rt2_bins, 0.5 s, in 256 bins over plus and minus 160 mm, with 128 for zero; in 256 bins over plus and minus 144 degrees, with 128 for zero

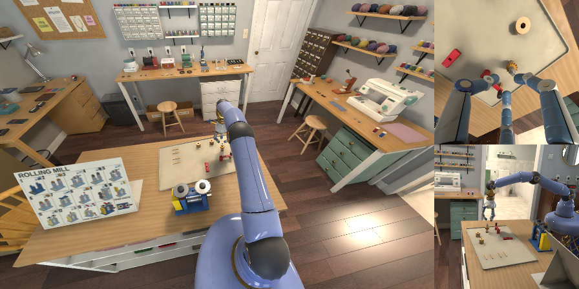R 691 -13 122, -1 0 -100, 37 -93 -1, 31, tips 0 -23 147, 20 11 146, -20 12 146. Base. Camera 21 137 784, 69 -12 -72, -17 -98 0

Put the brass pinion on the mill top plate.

0 136 122 121 128 128 128 198 128 128 128 128 128 128 128 128 128 128 128 128
